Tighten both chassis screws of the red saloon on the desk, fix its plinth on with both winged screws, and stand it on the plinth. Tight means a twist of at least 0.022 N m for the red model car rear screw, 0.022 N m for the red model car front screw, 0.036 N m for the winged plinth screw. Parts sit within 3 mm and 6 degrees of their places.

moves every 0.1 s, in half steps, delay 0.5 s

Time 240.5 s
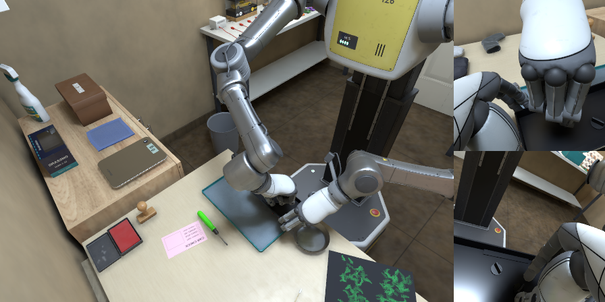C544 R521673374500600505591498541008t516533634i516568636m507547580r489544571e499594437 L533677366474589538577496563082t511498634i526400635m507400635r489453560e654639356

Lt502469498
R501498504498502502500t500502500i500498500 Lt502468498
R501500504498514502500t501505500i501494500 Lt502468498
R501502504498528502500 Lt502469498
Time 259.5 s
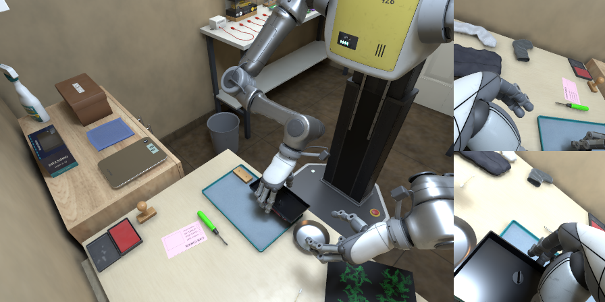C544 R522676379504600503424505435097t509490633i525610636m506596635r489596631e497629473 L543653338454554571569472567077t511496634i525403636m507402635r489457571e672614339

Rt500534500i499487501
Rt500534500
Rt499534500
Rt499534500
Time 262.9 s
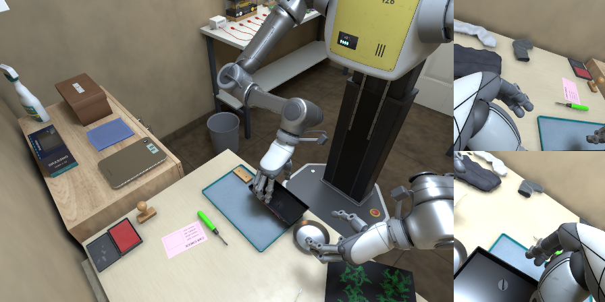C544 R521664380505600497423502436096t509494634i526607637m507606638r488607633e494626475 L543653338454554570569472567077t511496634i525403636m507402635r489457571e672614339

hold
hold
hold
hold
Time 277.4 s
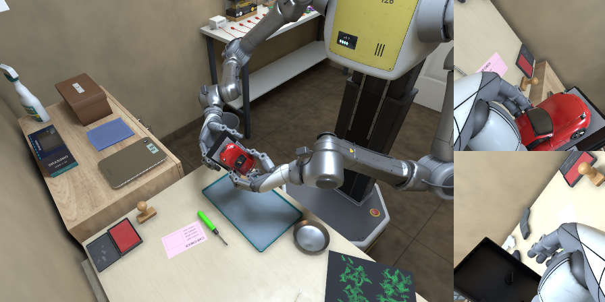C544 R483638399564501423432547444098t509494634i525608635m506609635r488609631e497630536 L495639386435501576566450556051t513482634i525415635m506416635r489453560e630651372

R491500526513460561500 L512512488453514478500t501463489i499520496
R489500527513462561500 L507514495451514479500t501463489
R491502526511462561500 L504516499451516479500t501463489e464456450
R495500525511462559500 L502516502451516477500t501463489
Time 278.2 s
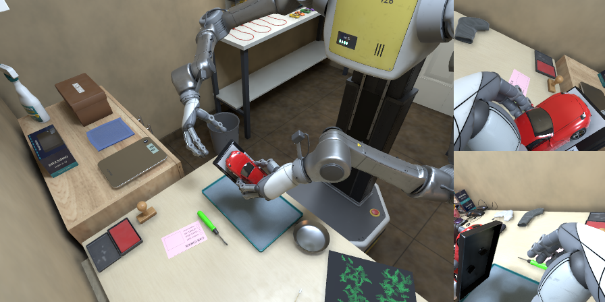C544 R474643415563571468450505413098t509494634i525608635m506609635r488609631e477597539 L501645378453552571565466568051t513482634i526415635m506416635r489453560e627638352

R498504523509468549500 L499524508451516477500t501463489
R499504518509474539500 L499528508451516477500t501463490e436468494
R501504514508480531500 L499534508451514477500t501463490e437472499
R502502510504486522500 L500546510456514480500t501463489e445484510
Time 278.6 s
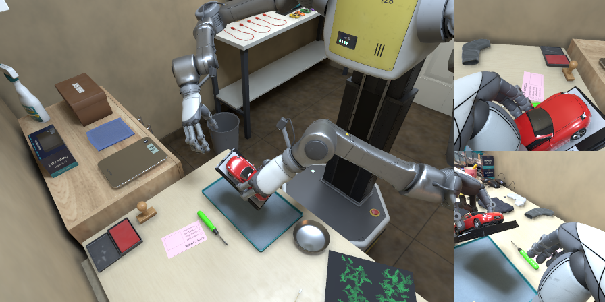C544 R471645421533594489476497403098t509494634i525608635m506609635r488609631e474591539 L502651378471581551568480570051t513482634i526415635m506416635r489453560e617630346

L499564508460512483500t500463489e457498520
R504498501 L501572506473508487500t500463489e473510521
L503570504487504494500t500463490m500519495e493516520
L504556501t500463490
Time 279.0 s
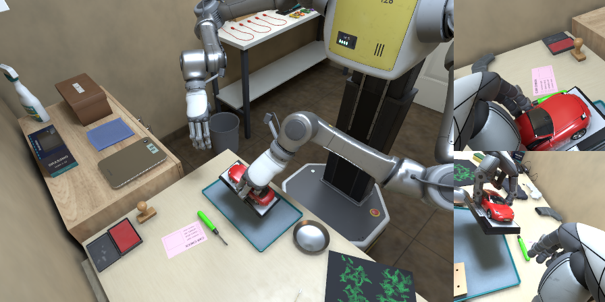C544 R469646426505600499496499400098t509494634i525608635m506609635r488609631e474589539 L502658378490597521574493567051t513483634i526415635m506416635r489453560e605625345

L504540499t500463489
L504524501t500463489
Lt500463489
Lt500463489
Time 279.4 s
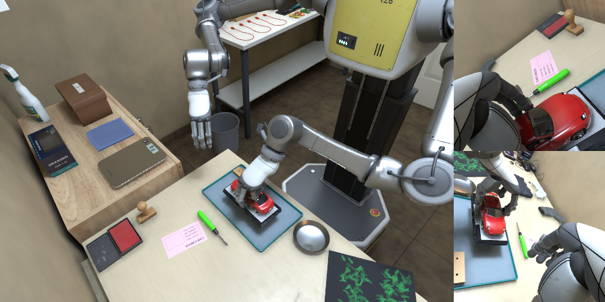C544 R468646426500600499499499400098t509494634i525608635m506609635r488609631e474589539 L502673379500600501577499563051t513483634i526415635m506416635r489453560e599626349

L502496500t500463489
Lt500463489
Lt500463489
Lt500463489
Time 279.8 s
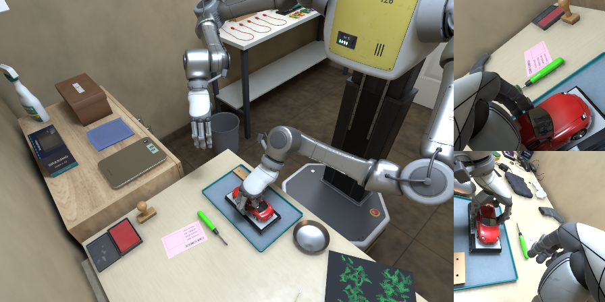C544 R469646426500600499499499400098t509494634i525608635m506609635r488609631e474588539 L502679379500600501577500563051t513483634i526415635m507416635r489453560e600628351

Lt500463489
L502494500t500463489
Lt500463489
Lt500463489
Lt500463489
L504498499t500463489
L506500497504500499500t500463489
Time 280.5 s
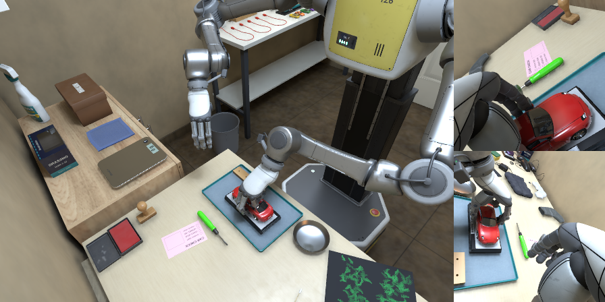C544 R469646426501600499499499400098t509494634i525608635m506609635r488609631e474588539 L502679379500600501577500563051t513483634i526415635m507416635r489453560e600628351

L505502495508500499500t500463489
L505504495t500463489
L504504497t500463489
L502504500t500463489
L502502500t500463489
L504502499t500463489
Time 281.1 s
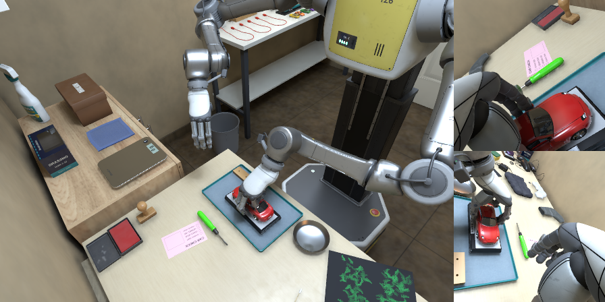C544 R469646426501600499499499400098t509494634i525608635m506609635r488609631e474588539 L502679378500600502577499563051t513483634i526415635m507416635r489453560e601628351

L504500499t500463489
Lt500463489
L502500500t500463489
L502500500502500500500t500463489
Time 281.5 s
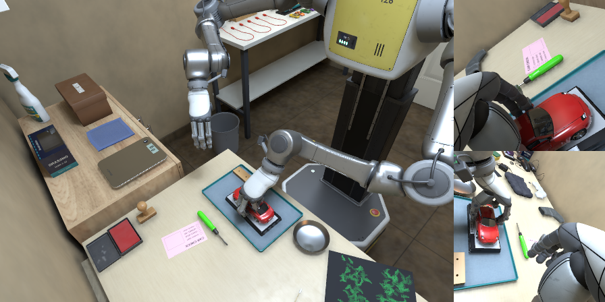C544 R469646426501600499499499400098t509494634i525608635m506609635r488609631e474588539 L502681378500600504577497563051t513483634i526415635m507416635r489453560e602629351

Lt500462489i498519497
Lt500462489
Lt500462489
Lt500471493i499514498m499515496
Lt500490499i500505500m500505499
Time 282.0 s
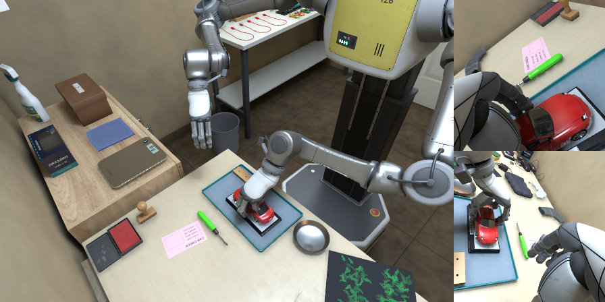C544 R469646426501600499499499400098t509494634i525608635m506609635r488609631e474588539 L502681378500600504577497563051t513483634i526415635m507416635r489453560e602629351

Lt500501500i500499500m500500501
Lm500499500
Li500499500
Lt500500499i500499500m500499500
Lt500502500i500497500m500497500
Lt499507500i500493500m500493500r500502503
Lt499509500i500491500m500491499r500503507
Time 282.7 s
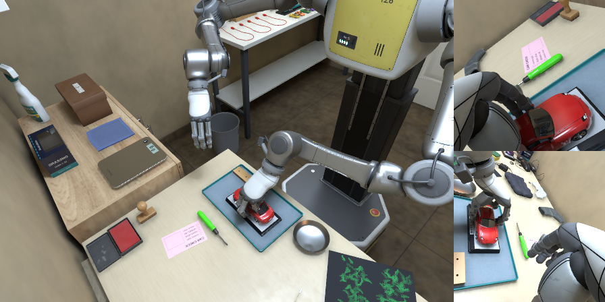C544 R469646426501600499499499400098t509494634i525608635m506609635r488609631e474588539 L502681378500600505577497563055t513485634i526413636m507414636r489453560e602629351

Lt499509500i499490500m500490500r500503507
Lm500494500r500502507
Li500498500m500498500
L502494500i500501500r500500503
L502478500
L504458499t500499500r500500501
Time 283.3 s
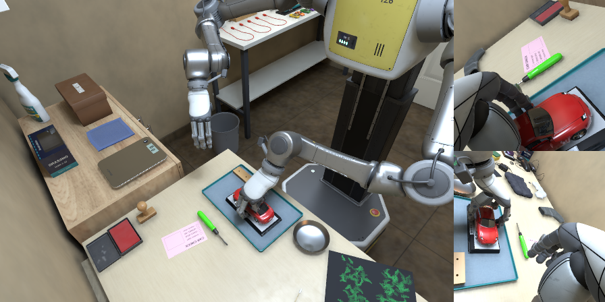C544 R469646426501600499499499400098t509494634i525608635m506609635r488609631e474588539 L502681378501600505577496563071t512492634i526405636m507406635r489456565e602629351

L508436497r500500501e490476479
L515420493e493470473
L534414484e512468463
L554416474e533468457
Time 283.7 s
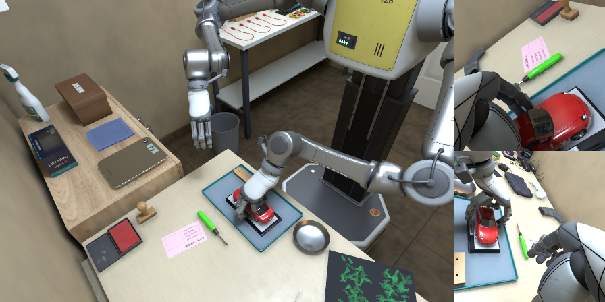C544 R469646426501600499499499400098t509494634i525608635m506609635r488609631e474588539 L502681378501600505577496563078t511496634i526401636m507402635r489457570e602629351

L563426468e543470457
L561438468e542472464
L550456474e535478471
L535466481e525482479
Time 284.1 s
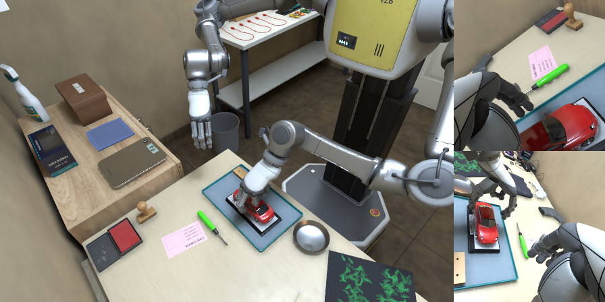C544 R469646426501600499499499400098t509494634i525608635m506609635r488609631e474589539 L504667377500600505577497563077t511496634i526402636m507402635r489457571e602623345

L521482490e512490490
Le503494495
hold
hold
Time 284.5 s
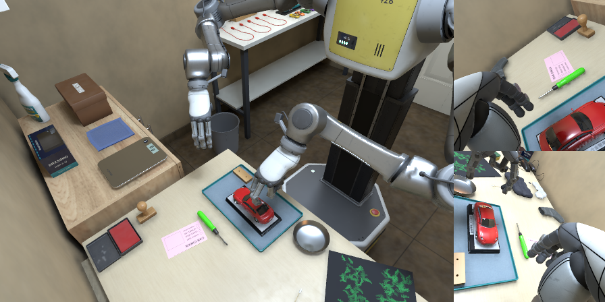C544 R469646426501600499499499400098t509494634i525608635m506609635r488609631e474589539 L516653371500600505577497563077t511496634i526402636m507402635r489457571e611618337

hold
hold
hold
L502500502
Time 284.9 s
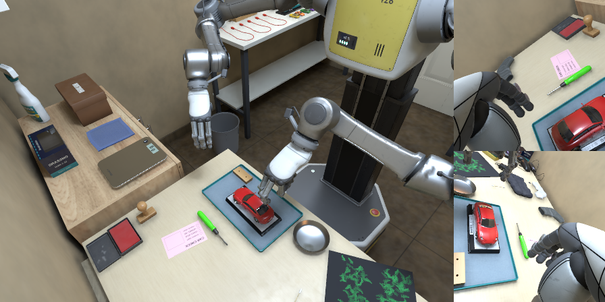C544 R469646426501600499499499400098t509494634i525608635m506609635r488609631e474589539 L519650369500600505577497563077t511496634i526402636m507402635r489457571e613617336

hold
hold
hold
hold
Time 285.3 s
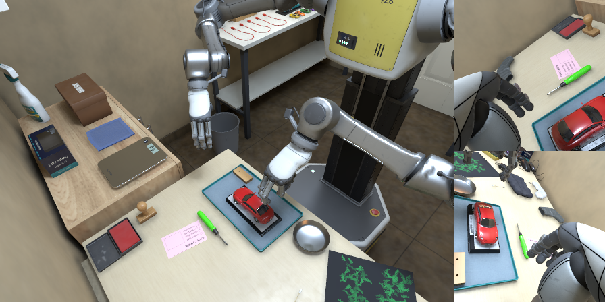C544 R469646426501600499499499400098t509494634i525608635m506609635r488609631e474589539 L519650369500600505577496563077t511496634i526402636m507402635r489457571e613617336

hold
hold
hold
hold
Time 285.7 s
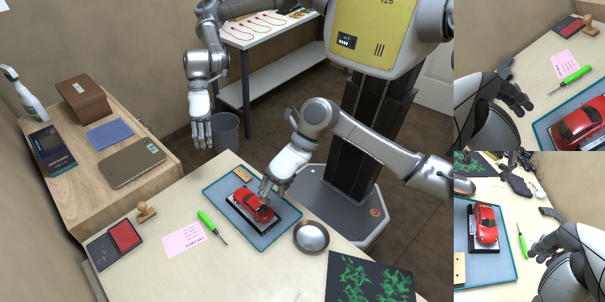C544 R469646426501600499499499400098t509494634i525608635m506609635r488609631e474589539 L519650369501600505577496563077t511496634i526402636m507402635r489457571e613617336

done
